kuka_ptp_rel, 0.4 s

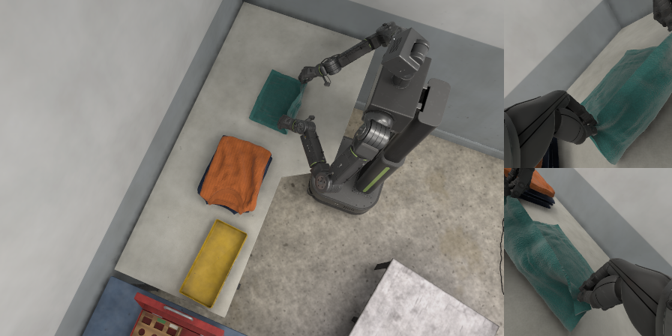R joints 8 44 -50 109 -2 -46 53, 436 -158 885, 15 4 -99, 96 25 16, 0, tips 16 35 105, 19 46 107, 7 45 106, -10 38 102, -23 39 92. L joints 15 36 -57 106 -4 -51 54, 449 101 885, 15 -4 -99, -95 27 -16, 0, tips 13 -34 104, 18 -42 106, 3 -40 106, -11 -39 102, -23 -40 92. Torso joints 890. Base. Camera 258 885 2825, 13 -25 -96, -93 -37 -3

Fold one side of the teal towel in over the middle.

R: PTP_REL {A1 8.51, A2 -2.95, A3 -4.08, A4 -7.30, A5 12.66, A6 -5.40, A7 -5.37}
L: PTP_REL {A1 6.52, A2 -3.82, A3 -1.71, A4 -7.67, A5 11.74, A6 -5.29, A7 -4.67}
